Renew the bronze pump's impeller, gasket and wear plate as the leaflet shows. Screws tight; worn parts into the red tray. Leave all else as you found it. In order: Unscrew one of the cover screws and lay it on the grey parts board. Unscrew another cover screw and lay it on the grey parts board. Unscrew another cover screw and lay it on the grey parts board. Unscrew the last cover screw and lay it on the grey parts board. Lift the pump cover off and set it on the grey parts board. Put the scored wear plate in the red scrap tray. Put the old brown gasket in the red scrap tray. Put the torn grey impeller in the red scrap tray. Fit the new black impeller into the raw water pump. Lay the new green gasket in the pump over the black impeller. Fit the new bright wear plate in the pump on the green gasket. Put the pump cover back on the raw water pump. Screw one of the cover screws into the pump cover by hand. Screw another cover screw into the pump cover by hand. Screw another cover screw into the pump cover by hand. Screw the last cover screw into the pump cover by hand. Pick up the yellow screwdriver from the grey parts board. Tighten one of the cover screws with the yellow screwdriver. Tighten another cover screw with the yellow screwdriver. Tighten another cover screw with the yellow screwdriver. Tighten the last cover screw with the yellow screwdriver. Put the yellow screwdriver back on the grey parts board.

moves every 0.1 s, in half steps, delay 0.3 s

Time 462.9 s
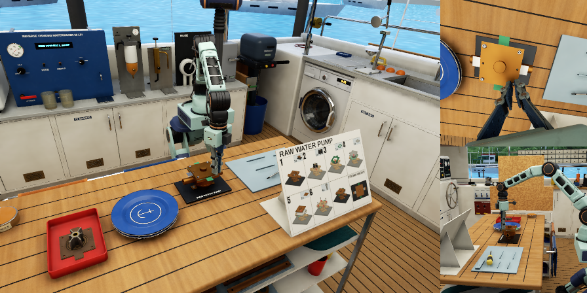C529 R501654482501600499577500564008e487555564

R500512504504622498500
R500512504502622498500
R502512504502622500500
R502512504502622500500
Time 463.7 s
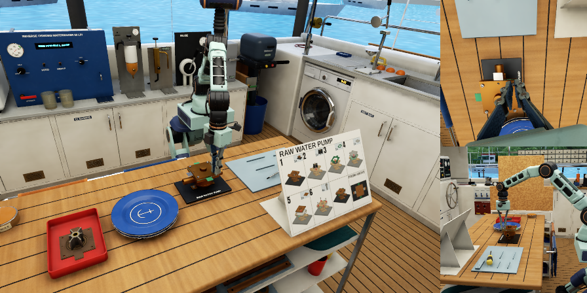C529 R500654482500600500546500411008e498556566

R504514502502622498500
R504514502502620500500
R504514502502622500500
R504514500502622500500
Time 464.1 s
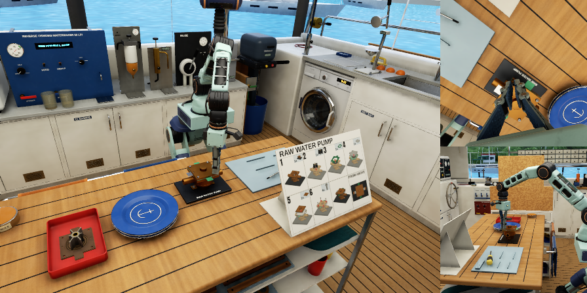C529 R500654483501600500461500408008e504557566

R502514500502622500500
R502514500502614500500
R502514502500572500500
R502514502500530500500
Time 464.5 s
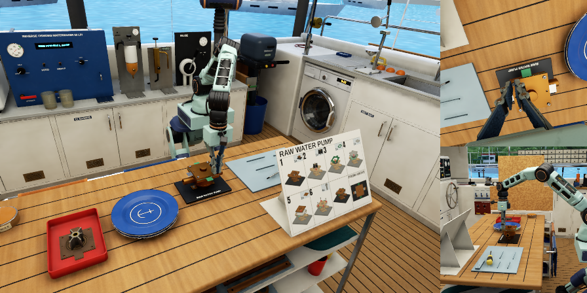C529 R501654483500600500404500473008e510560566

hold
hold
R502514502502502498510
R502514502502502498508
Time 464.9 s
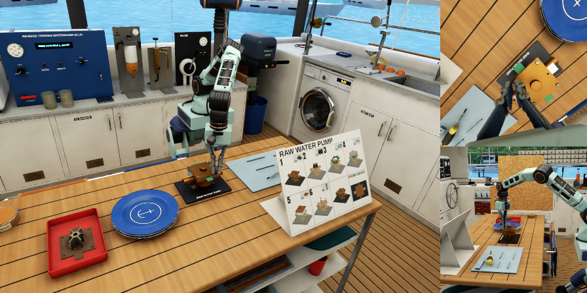C529 R501654482500600500400500504008e513560566

hold
R502514502
R502512502
R502502502
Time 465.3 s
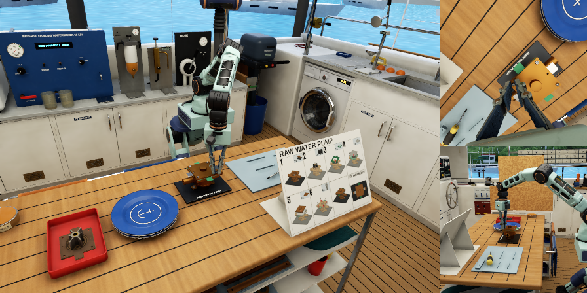C529 R501654482500600500400500504015e512561566

R502490504500500500500
R507472512498488500500
R513460519494472500532
R523474539490448499500
R530494554486426497500
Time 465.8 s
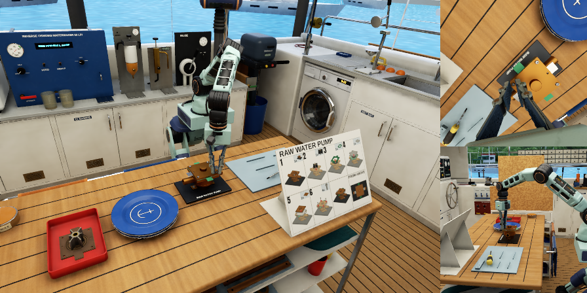C529 R501653483500600500400500503016e512558568

R530502562486414495500
R532504564488412493500
R530504564489412489500
R530504564489412487500
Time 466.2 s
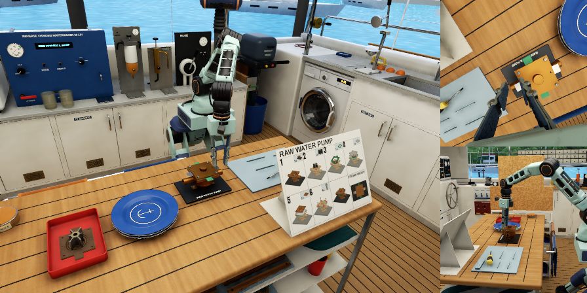C529 R506649492504600492408500460044e509546581

R530504564491410487500
R528504562495412486500
R528506560499412484500
R528506560501412484500
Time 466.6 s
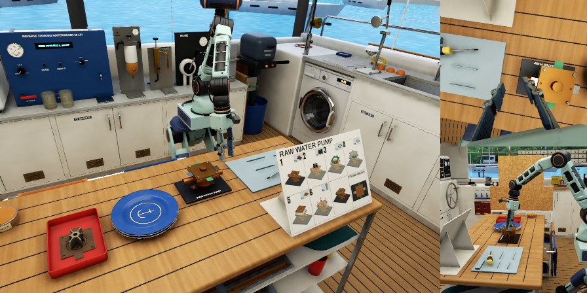C529 R513650506518598490453500412048e499538591

R530506562503410484500
R530506562505412484500
R528508560509412485500
R530508558511412487500
